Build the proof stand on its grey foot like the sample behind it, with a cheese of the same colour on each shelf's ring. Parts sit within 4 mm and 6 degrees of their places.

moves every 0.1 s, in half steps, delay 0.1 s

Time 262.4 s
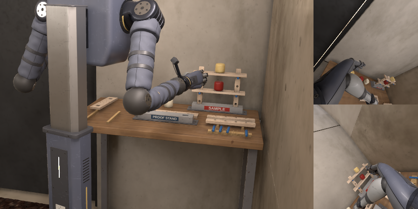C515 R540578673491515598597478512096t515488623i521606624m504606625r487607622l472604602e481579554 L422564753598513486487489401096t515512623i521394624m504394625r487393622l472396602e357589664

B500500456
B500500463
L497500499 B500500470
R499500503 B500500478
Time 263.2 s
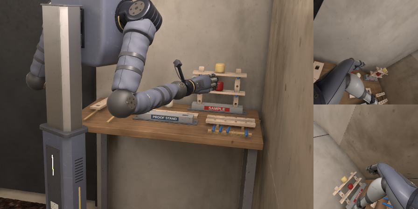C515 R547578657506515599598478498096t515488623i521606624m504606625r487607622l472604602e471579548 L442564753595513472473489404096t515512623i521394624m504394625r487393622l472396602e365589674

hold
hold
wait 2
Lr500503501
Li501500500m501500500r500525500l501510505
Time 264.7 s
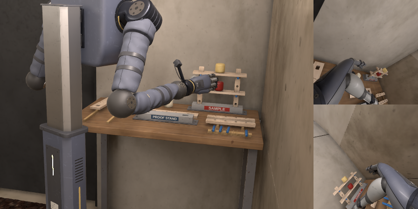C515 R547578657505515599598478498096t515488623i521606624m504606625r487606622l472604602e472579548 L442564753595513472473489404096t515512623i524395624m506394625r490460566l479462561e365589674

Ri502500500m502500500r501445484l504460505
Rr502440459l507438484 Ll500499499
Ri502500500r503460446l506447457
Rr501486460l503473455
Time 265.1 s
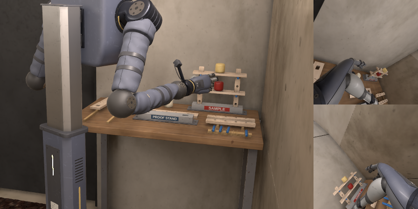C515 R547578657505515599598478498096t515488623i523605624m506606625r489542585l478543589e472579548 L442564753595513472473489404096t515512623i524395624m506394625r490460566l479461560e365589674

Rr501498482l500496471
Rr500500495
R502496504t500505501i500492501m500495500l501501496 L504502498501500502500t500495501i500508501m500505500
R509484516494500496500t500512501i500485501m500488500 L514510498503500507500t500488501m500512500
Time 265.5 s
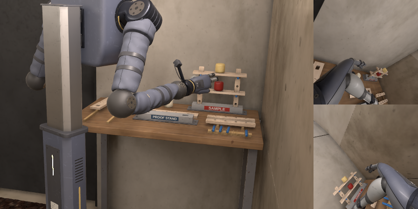C515 R547578657506515599598478498096t515488623i524605624m506606625r490540566l478539561e472579548 L442564753595513472473489404096t515512623i524395624m506394625r490460566l479461559e365589674

R520468531485502491500i500486501m500488500 L530522498504500515500t500492501i500507501
R532454549477502488500t500513500i500489500m500488500 L550534496506500524500t500494500i500504500m500505500
R541444561471502484500t500513500i500489500m500488500 L565544494509502531500t500496501i500503500m500501500
R542444562469502483500t500514500i500490500m501488500 L569550494511502535500t500487501i500507500m500505500r500500498l500500498
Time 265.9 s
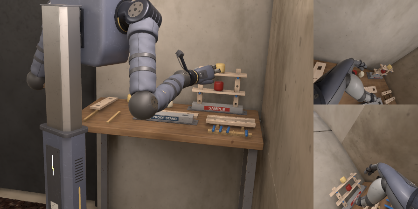C515 R553569667509529595595469501069t515505624i524586626m506590625r490540566l479539560e500579547 L452572752591530472474489404082t515501624i524405626m506405625r490460566l479461559e366589677

R541450561466502482500t500506500i500496500m501490500 L569552494511500535500t500496500i500501500m500502500r500499500l501500500
R537458556466502482500t500505500i500497500m500495500e644464558 L567550495512500534500t500502499m501500500r500500501l500500501
R537466550466502482500t500503500i500497500 L567550495512500534500r500500501l500500501
R536480543466500482500t501515499i499491499m500494499r500500498l500500498 L569550492511500535500
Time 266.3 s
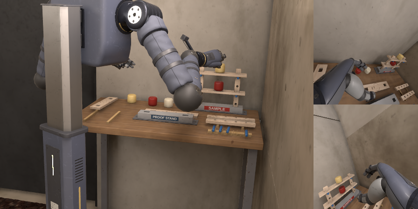C515 R562561679515551585590458509052t515513624i524580626m506581625r490540566l479539560e531572559 L467584750580555476476491403078t515499624i524406626m507406625r490460566l479461560e374590683

R533496536467498484500t500503500i500498500m500497500r500501500l500500499 L570550492511500535500t500502500
R531518526467496484500t500498500i500502500m500499500r500500501l500500501 L571550493511500535500
R527536517467494484500m500502500r500500501l500500501 L571552493511500537500
R522550510468492486500m500502500 L571552493511500537500
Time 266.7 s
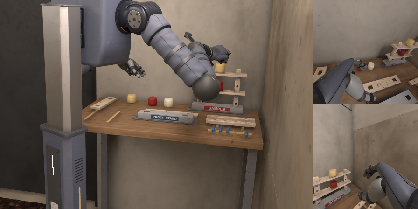C515 R568563685520567572585451521046t515517624i524578626m506578625r490540566l479539559e541568567 L480595749565573480478493403080t515501624i524406626m507406625r490460566l478461560e384592687

R521560504468492486500e521480504 L570550492511502535500e566494528
R520564502470490485500e519480503 L572550491511502535500e557486541
R519562503470488485500 L573552493512500534500e554476555
R519562505468488487500 L571554493512500534500e556468565
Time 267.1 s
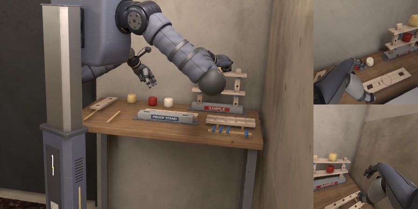C515 R574579685525581553576450542050t515514624i524579626m506579625r490540566l479539560e547562569 L497609747540591487479496402080t515501624i524406626m507406625r490460566l478461560e402589697

R519562505468488487500 L569554494511500535500e567462560
R519562505468486487500 L571554493511500535500e589466534
R519560505468484487500 L572554491510502533500e603468506
R520556507470484487500 L570558490510502533500
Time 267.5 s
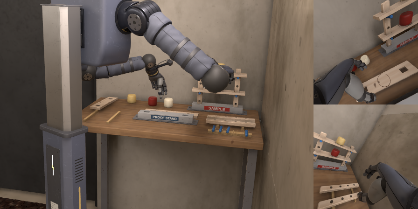C515 R578593686528589535566455561050t515514624i524579626m506579625r490540566l479539560e550561572 L512621746515599495479498402080t515501624i524406626m507406625r490460566l478461560e421581705

R520552511471484488500 L561558491510502528500e597460493
R518550516471482488500 L537552495505500517500e563466504
R519548518471482488500 L513542501503500507500e529478507
R518544521471480488500 L501524502501500502500e509492505
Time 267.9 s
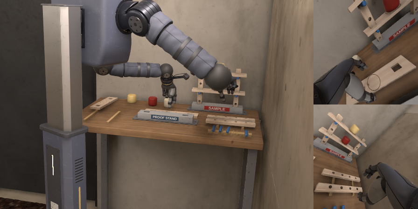C515 R583604687532592520554464576050t515514624i524579625m506579625r490540566l479539560e552560577 L520632745500600500479500402080t515501624i524406626m507406625r490460566l478461560e435575704

R518542523471480488500
R518542523473480488500 L499500498
R519542524474480489500
R522542525474480489500
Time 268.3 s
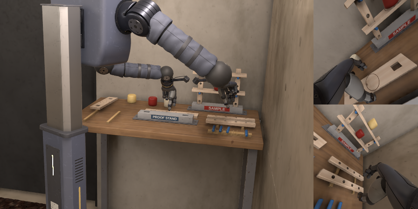C515 R588615692539592504537480591050t515514624i524579626m506579625r490540566l479539560e554560589 L520633745500600500479500402080t515501624i524406626m507406625r490460566l478461560e436574705

R520540526474480489500
R517542525473480488500
R518546523476482489500
R514548513484488494500
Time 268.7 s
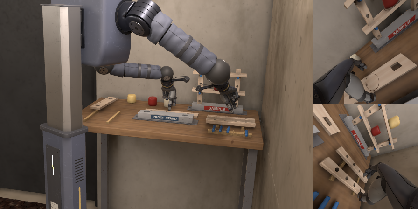C515 R593624698547588492522497597050t515514624i524579625m506579625r490540566l479539560e554560601 L520633745500600500479500402080t515501624i524406626m507406625r490460566l478461560e436574705

R509540505492494497500
R504524498
hold
hold
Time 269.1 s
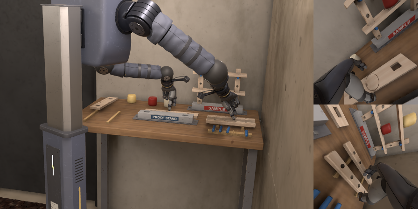C515 R594630698549587490519500598050t515514624i524579626m506579625r490540566l479539560e553561605 L520633745500600500479500402080t515501624i524406626m507406625r490460566l478461560e436574705

hold
L500518500t500494500i500504500m500505500e503494503
L501536497e509490505
L500538500i500504500m500505500e511490506
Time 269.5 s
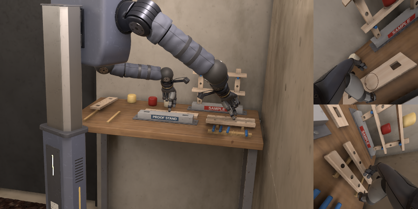C515 R594630698549587490520500598050t515514624i524579626m506579625r490540566l479539560e553561604 L520637745500600500479500402073t515497624i524409626m507409625r490460566l478461560e437573705

L500530500t500495500i500504500m500505500e509490507
L500516500t500495500i500504500m500505500
L500504500t500495500i500504500m500505500
Lt500495500i500504500m500505500
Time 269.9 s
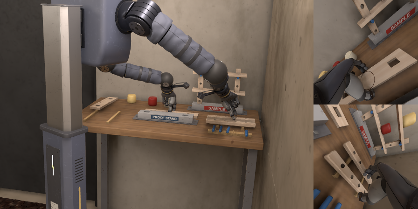C515 R594630698549587490520500598050t515514624i524579626m506579625r490540566l479539560e553561604 L521641745500600500479500402062t515491624i524414626m507414625r490460566l478461560e438571706

Lt500495500i500504500m500505500
Li500505500m500505500
Lt500501500i500504500m500505500
Lt500501500i500505500m499500500
Lt500490499m499504499r500500499l501500499
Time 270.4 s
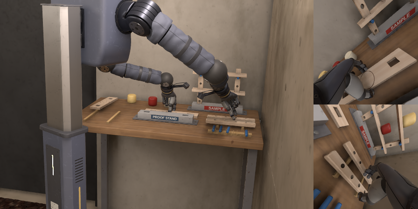C515 R594630698549587490520500598050t515514624i524579626m506579625r490540566l479539560e553561604 L521641745500600500479500402056t515490624i524419626m507419625r490460566l478461560e438571706

Lt501477497i499507499m499508498r500500497l501500497
Lt502468494i499511498m500513497
Li499513498m500513497r500500497
Lt502470494i499515498m500516497r500500497l501500497
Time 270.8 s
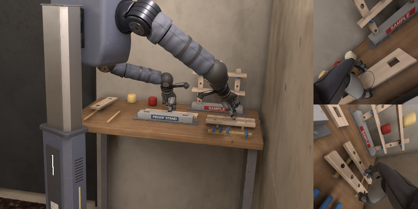C515 R594630698549587490520500598050t515514624i524579626m506579625r490540566l479539560e553561604 L520641745500600500478500402053t515487624i524419625m506419625r490460564l479461557e438572706

R500502500t500505500i500496500m500496500
R504512498t500506500i500495500m500495500 Lr500500497
R506524498i500495500m500495500 Lr500500497l500500498
R508530499t500504500i500495500m500495500
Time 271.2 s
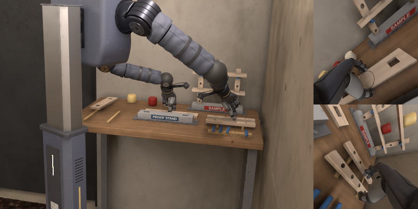C515 R594631698549587490520500598044t515517624i524577626m506576625r490540566l479539560e553561605 L520641745500600500479500402052t515487624i524419625m506419625r490460561l479461555e438571706

R508532499t500504500i500495500m500495500
R508526499i500495500m500495500 Lr500499498l500499498
R506518498t500504500i500494500m500495500
R502510499t500504500i500494500m500495500
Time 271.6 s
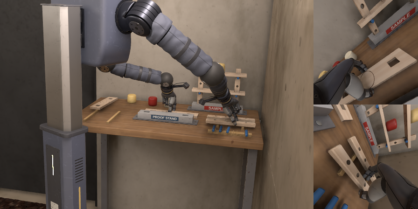C515 R597638697549587490520500598032t515522624i524570626m506570625r490540566l479539560e551564607 L520641745500600500479500402052t515487624i524420625m506419625r490460558l479460552e438571706

Rt500504500i500494500m500495500 Lr499499499l500499499
Rt500504500i500494500m500495500
Rt500499500i500499500m500495500
Rt500510497i499495498m500496498r500500499l500500499 Lr500498499l500499500
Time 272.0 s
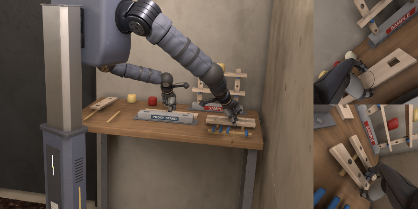C515 R597639697549587490520500598026t515524625i524565626m506565625r490540566l479539560e550564608 L520641745500600500479500402052t515487624i524420625m506419625r490459556l478459551e438571706

Rt502522493i499491496m500493496r500500497l501500497
Rt503531489i498487495m499489494
Rt503528491i498486496r500500497
Rm499488495r500500497l501500497
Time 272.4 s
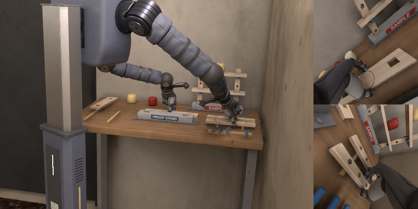C515 R597639697549587490520500598022t515527624i524564625m506564625r490540563l479539557e550564607 L520641745500600500479500402052t515487624i524420625m506419625r490457556l478458551e438571706

hold
R500496500501502502500i498485495r500500497 L498498501
R498478501r500500497l500500498 L498480501
R490458502501504502500 L491460504
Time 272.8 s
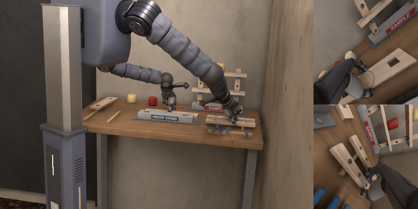C515 R597638697548587490520500598022t515527624i524564626m506564625r490540560l479539554e551563607 L520641745500600500479500402052t515487624i524420625m506420625r490457556l478458551e437572706

R463450509507510506500e511490485 L466450512
R433452516511520511500r500501498l500501498 L436452523
R414460522513526514500 L416460532
R404468526515528515500 L408468535498500501500e408504539
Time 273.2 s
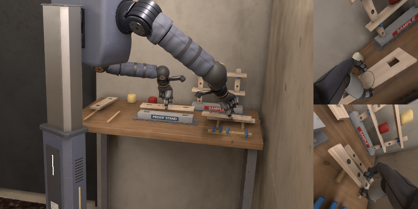C515 R586628700542590491531496595022t515527624i524564626m506564625r490540558l479540552e551564604 L511631748500600500479500402052t515487624i524420625m506420625r490457556l478458551e422574714

R406472525518528516500r499501499l500501499 L407472538e409498537
R411474521518528516500 L409472537e410496530
R416476517518528516500 L410472534e411492525
R418476518521528513500r500502499l500501500 L409472532e412486523
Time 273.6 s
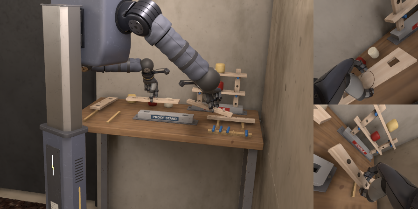C515 R568623705530595495549489587022t515527624i524564626m506564625r490541557l478541551e546569605 L493625756500600500479500402052t515487624i524420625m506420625r490457556l478458551e407574719

R422478516523526512500 L408472535e412480518
R426480514523524512500 L407474536e413476516
R431482512524524511500 L408472535e414470513
R436482512524524511500 L410472534
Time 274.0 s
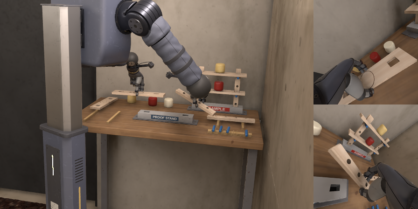C515 R549617709520598508568480570022t515527624i524564626m506564625r490543556l478542551e536578608 L470619765500600500479500402052t515487624i524420625m506420625r490457556l478458551e383568724

R437482512526524511500 L411472536
R437484512526524511500 L416476532
R439486509526522511500e455526506 L434480524
R441486510526520511500e456522504 L455486517
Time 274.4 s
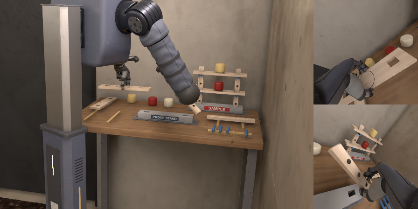C515 R534614713514596524582474552022t515527624i524564626m506564625r490543556l478542551e526585609 L452613772500600500479500402052t515487624i524420625m506420625r490457556l478458551e367560725

R445486508529520512500e451524503 L478492509
R447488508529520512500e449522502
R447488508527520512500e449520502
R447488508528520514500e449518502
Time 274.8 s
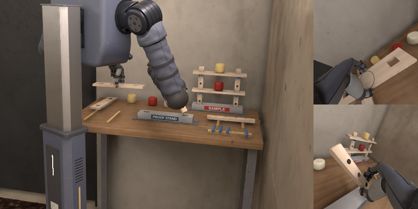C515 R524611715512591540590472535022t515527624i524564626m506564625r490543556l478542551e518588609 L447612774500600500478500402052t515487624i524420625m506420625r490457556l478458551e364559725

R449490507530520513500
R449490507529518512500
R449490507529518512500
R450490506530518513500
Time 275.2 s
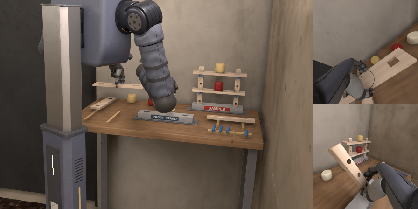C515 R512608717511581558596476515022t515527624i524564626m506564625r490543556l478542551e506592610 L447612774500600500479500402052t515487624i524420625m506420625r490457556l478458551e364559725

R450490506528518514500
R451492508528518514500e453506507
R451492508530518513500e456502508
R451492508530518513500e466500512
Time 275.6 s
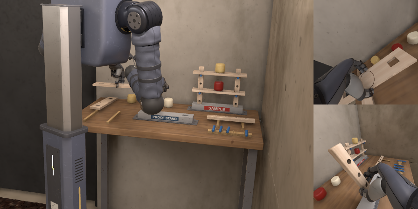C515 R500605720513566574599486495022t515527624i524564626m506564625r490543556l478542551e492594611 L447612774500600500479500402052t515487624i524420625m506420625r490457556l478458551e365559725

R450494506528518514500e478496520
R455500506525516513500e487496525
R469520504517512508500e501496522
R486534502508506503500e513496516
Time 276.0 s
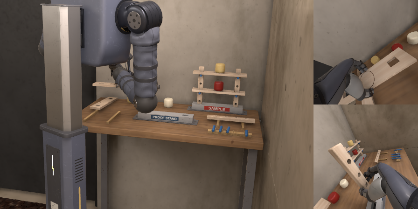C515 R490604722518551584598498481022t515527624i524564626m506564625r490543556l478542551e489594615 L447612774500600500479500402052t515487624i524420625m506420625r490457556l478458551e364559725

R496524502503502503500e512496508
hold
hold
L499500498
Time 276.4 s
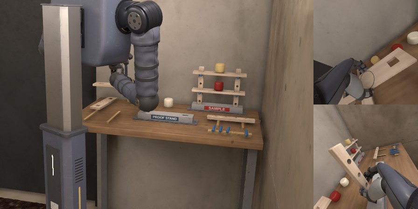C515 R489609722519549585598500479022t515527624i524564626m506564625r490543556l478542551e490593616 L447612774500600500479500402052t515487624i524420625m506420625r490457556l478458551e364559725

R499500498
R499504498502500499500e507500501
R499506498504498498500e515498504
R499508498504498498500e519498503
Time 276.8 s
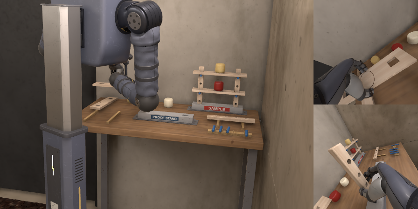C515 R488609722519549585598500479022t515527624i524564626m506564625r490543556l478542551e492593617 L447612774500600500479500402052t515487624i524420625m506420625r490457556l478458551e364559725

R498510496504498498500e515498504
R498510496e510500502
R499510498
R500510500
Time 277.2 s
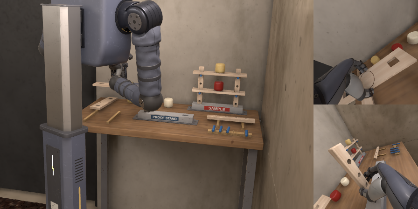C515 R488611722518547587598499480022t515527624i524564626m506564625r490543556l478542551e494593617 L447612774500600500479500402052t515487624i524420625m506420625r490457556l478458551e364559725

R500510500
R500510500
R502510499
R501510497
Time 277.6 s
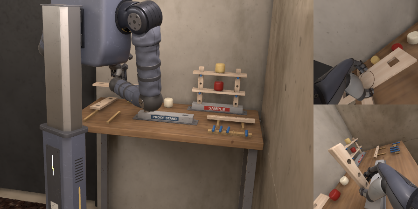C515 R488614722518547587598499480022t515527624i524564626m506564625r490543556l478542551e494593617 L447612774500600500479500402052t515487624i524420625m506420625r490457556l478458551e364559725

R499512498
R500512500
R500510500
R500510500
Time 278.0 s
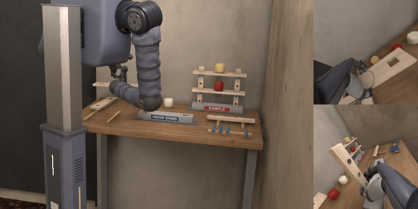C515 R488616722518547587598499480022t515527624i524564626m506564625r490543556l478542551e494593617 L447612774500600500479500402052t515487624i524420625m506420625r490457556l478458551e364559725

R500510500
R500510500
R499508498
R499504498
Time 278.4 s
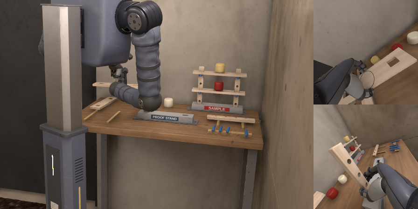C515 R488618722518547587598499480022t515527624i524564626m506564625r490543556l478542551e493593617 L447612774500600500479500402052t515487624i524420625m506420625r490457556l478458551e364559725

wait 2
R500502500t501514496i499492498m500494498
Rt499500500i500499500m500499500
Rt500498500i500502500m500501500
Rt500498500i500503500m500503500
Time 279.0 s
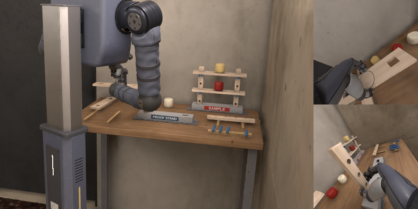C515 R488619722518547587598499480025t515525624i524565626m506565625r490543556l478542551e493593617 L447612774500600500479500402052t515487624i524420625m506420625r490457556l478458551e364559725

R502502499t500497500i500504500m500504500
R500500496t500493500i500509500m500508500r500499502l500499501
R496488480t500490500i500512500m500512500r500497503l500500503
R495476463499500498500r500498506l500499503
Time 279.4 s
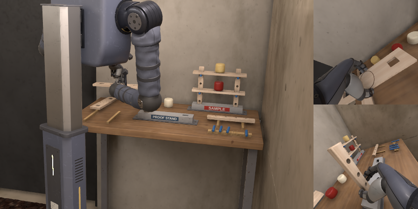C515 R488618720518547587598499480040t515519624i524574626m506573625r490542557l478541552e493593615 L447612774500600499479499402052t515487624i524420625m506420625r490457556l478458551e364559725

R508470449493496494500r500499504l501498506e530504459
R527472445487490490500e550500455
R547484467481484486500r500500502l500500503e563494464
R562498493476480484500r500500502l500500502e568488482
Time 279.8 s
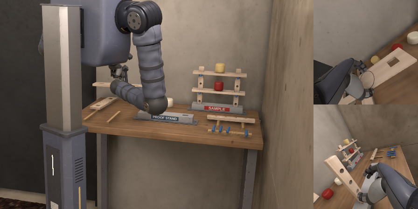C515 R491613710516552584599493486050t515514624i524579626m506579625r490541562l479539557e499594608 L447612774500600500479500402052t515487624i524420625m506420625r490457556l478458551e364559725

R570504507473480483500r500500502e570484492
R570504507473480483500r500500502e569480492
R570504505475480482500r500500502l501500501e567476493
R570504505475478482500r500500502e567472493
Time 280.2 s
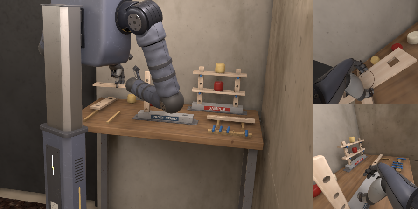C515 R508615711511568573597477506051t515514624i524579626m506579625r490541564l478539559e518589604 L447612774500600500479499402052t515487624i524420625m506420625r490457556l478458551e364559725

R570504505473478483500e564470497
R568502506473480483500e560466498
R568504506475480482500e558464499
R568506506475480482500e556464500
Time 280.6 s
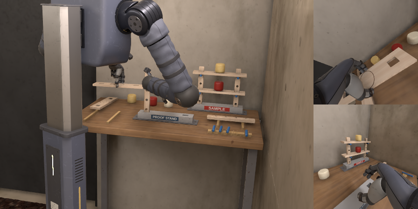C515 R521616711510578561592469525051t515514624i524579626m506579625r490541566l479539559e528584604 L447612774500600500479500402052t515487624i524420625m506420625r490457556l478458551e364559725

R568504506474480485500e553462501
R568504506474480485500e549460503
R568504506473480483500
R568506506473480483500
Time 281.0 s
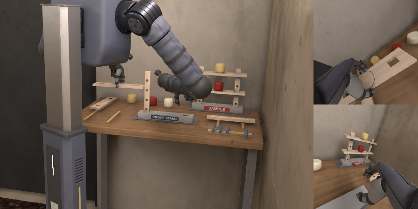C515 R538618712512589544581465547051t515514624i524579626m506579625r490541566l479539559e542573604 L447612774500600500479500402052t515487624i524420625m506420625r490457556l478458551e364559725

R568504506475480482500
R565504505475478482500
R565506505473478483500
R566506507473480483500e529458518
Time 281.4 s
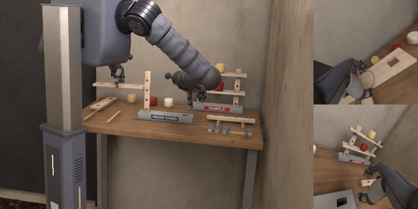C515 R553619713518594528567467566051t515514624i524579626m506579625r490541566l479539559e550565606 L447612774500600500479500402052t515487624i524420625m506420625r490457556l478458551e364559725

R566506507475480482500e528458519
R566506507475480482500
R565506505473480483500
R565506505475480482500
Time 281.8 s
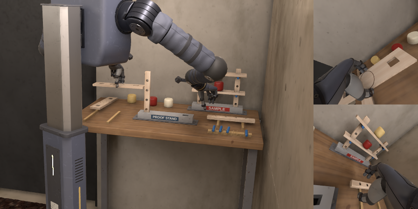C515 R568621714528595512552474582051t515514624i524579626m506579625r490541566l479539559e555557611 L447612774500600500479500402052t515487624i524420625m506420625r490457556l478458551e364559725

R565506505475478482500 Li498515498m501515496
R565508505473478483500
R564508507473480483500
R564508507475480482500
